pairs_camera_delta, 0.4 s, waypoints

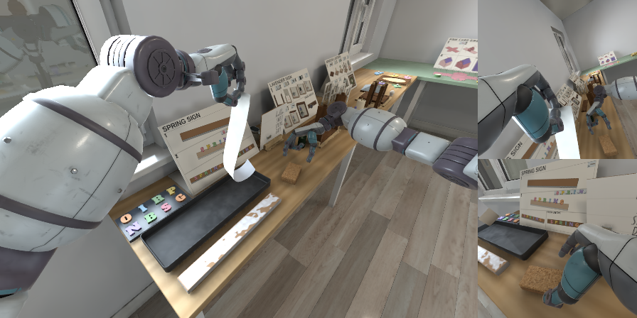R 259 -16 944, -29 96 -2, -89 -26 38, 56, tips 22 6 153, 22 111 155, 9 55 93. L 1 -159 517, 42 37 83, -27 92 -27, 0, tips 24 -48 134, 28 -65 135, 9 -56 78. Base. Camera 633, -3 -80 -60

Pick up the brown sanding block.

R: position x=-6 y=+8 z=-9 grip=+4 thumb thumb_x=+0 thumb_y=-3 thumb_z=+0 index index_x=+0 index_y=+2 index_z=+0 middle middle_x=+0 middle_y=+0 middle_z=+0 | L: position x=-7 y=+5 z=+14 rotation rx=-0.6 ry=+0.3 rz=-0.3 thumb thumb_x=+2 thumb_y=-13 thumb_z=-7 index index_x=+3 index_y=+12 index_z=-7 middle middle_x=+0 middle_y=+0 middle_z=+1 | base forward=+0 left=+0 turn_left=+0.0
